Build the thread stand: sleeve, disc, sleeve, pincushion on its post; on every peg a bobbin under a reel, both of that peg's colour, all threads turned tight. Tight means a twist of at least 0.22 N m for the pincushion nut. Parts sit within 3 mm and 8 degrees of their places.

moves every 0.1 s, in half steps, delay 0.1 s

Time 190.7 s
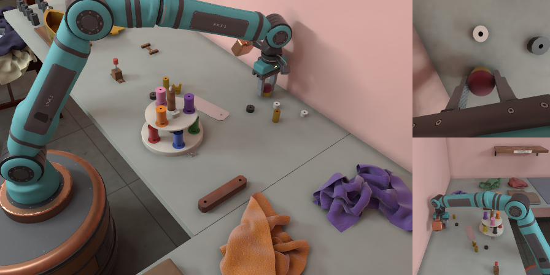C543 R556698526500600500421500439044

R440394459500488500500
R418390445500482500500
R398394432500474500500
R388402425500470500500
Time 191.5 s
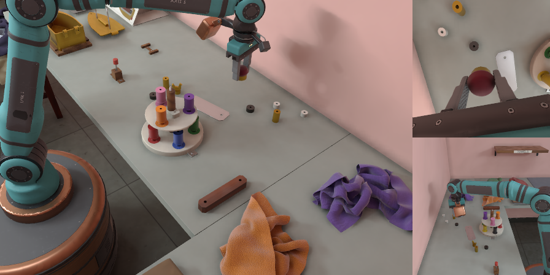C543 R528668507501600501439501421044

R372430417499468502500
R371430414499468502500
R371432414499468502500
R371436414499470502500
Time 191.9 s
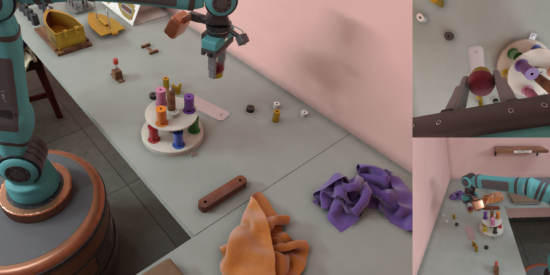C543 R508657493500600500454501411044

R371444414499472502500
R374454418498476499500
R388474425498482499500
R406496439497488501500
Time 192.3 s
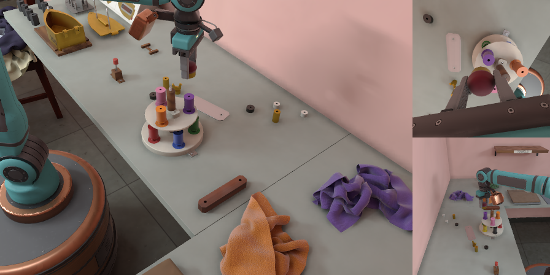C543 R488649479501600501468501405044

R436516459499494502500
R463524476
R483518489
hold
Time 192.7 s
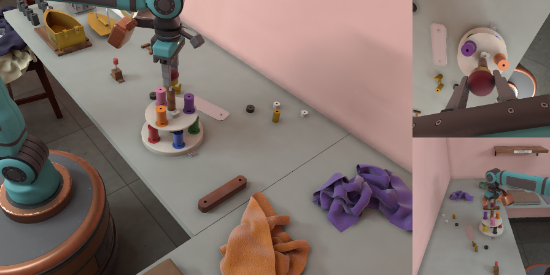C543 R478651473500600500472500404044

hold
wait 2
R497502501
R497506501
R497510501
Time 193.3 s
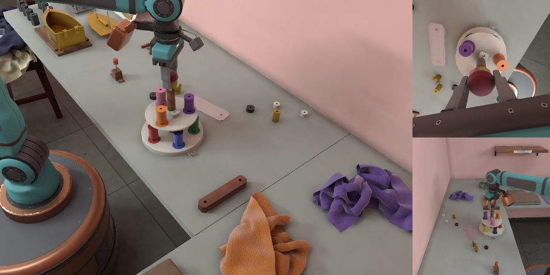C543 R478652472500600500472500404044

R497512501
R497514501
R497514501
R497512501
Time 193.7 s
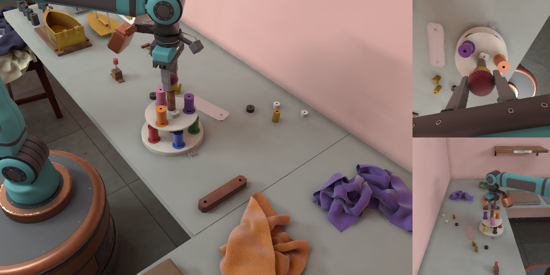C543 R478654472500600500472500404044

R497508501
R497504501
hold
hold
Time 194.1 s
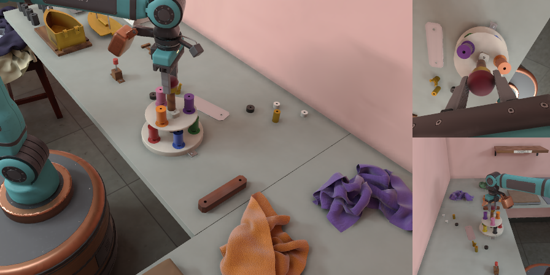C543 R478656472500600500472500404044

R497500501500546500500
R497500501500592500500
R497500501500630500500
R497500501500644500500
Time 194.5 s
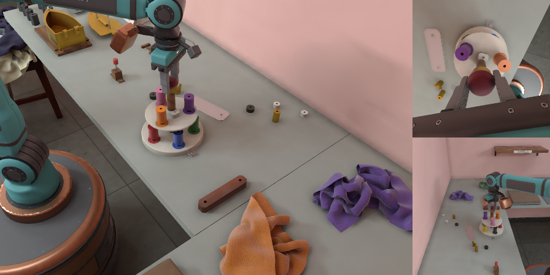C543 R478656472500600500454500411044

R497500501500650500500
R497500501500650500500
R497500501500652500500
R497500501500652500500
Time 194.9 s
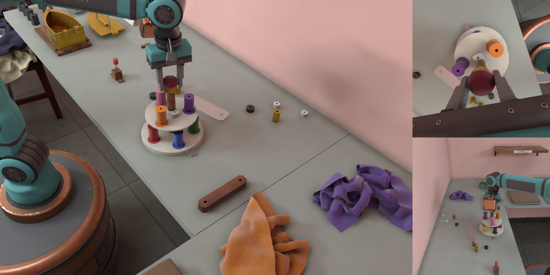C543 R478656472500600500404500472044

R497500501500652500500
R497500501500652500500
R497500501500652500500
R497500501500652500500
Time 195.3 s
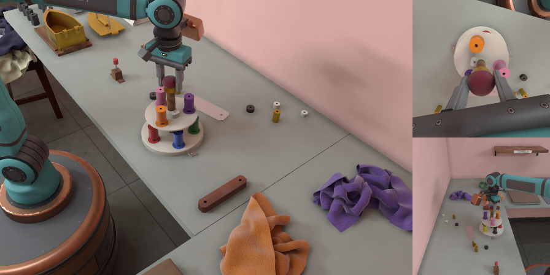C543 R478656472500600500415500553044

R497500501500652500500
R497500501500652500500
R497500501500652500500
R497500501500652500500
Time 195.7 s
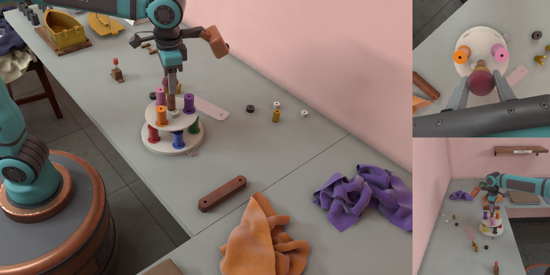C543 R478656472500600500483500598044

R497500501500652500500
R497500501500650500500
R497500501500650500500
R496500500500652500500
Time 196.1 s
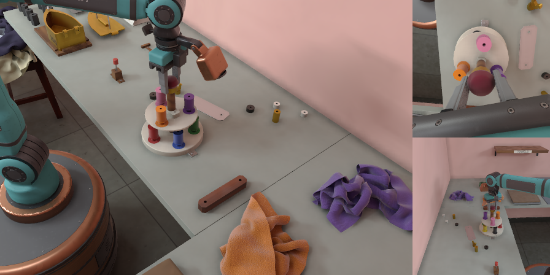C543 R478656472500600500562500579044

R497502501500652500500
R497502501500652500500
R497502501500652500500
R497502501500652500500
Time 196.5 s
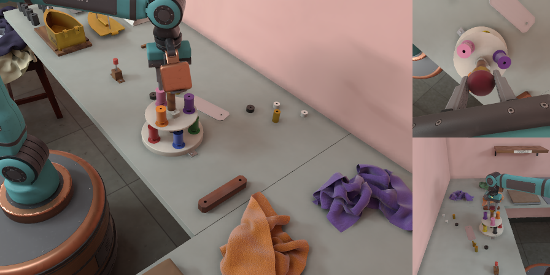C543 R478656472500600500600500507044

R496502503500650500500
R496502503500648500500
R496502503500646500500
R497502501500642500500
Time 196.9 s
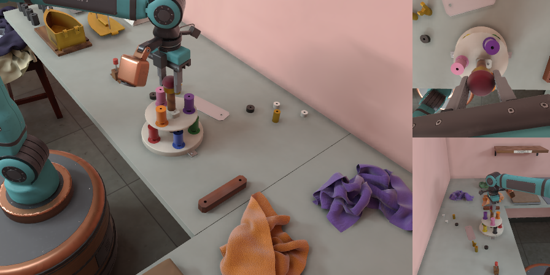C543 R478656472500600500572500431044

R497502501500608500500
R497502501500564500500
hold
hold
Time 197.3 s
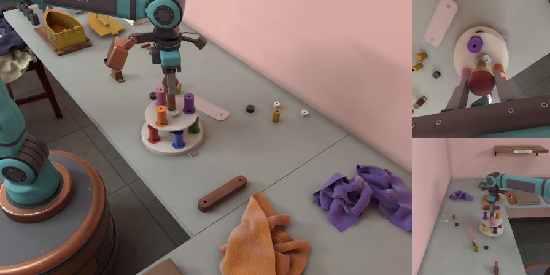C543 R478657472500600500517500401044

R497502501500504500500
hold
hold
R497502501500500500528
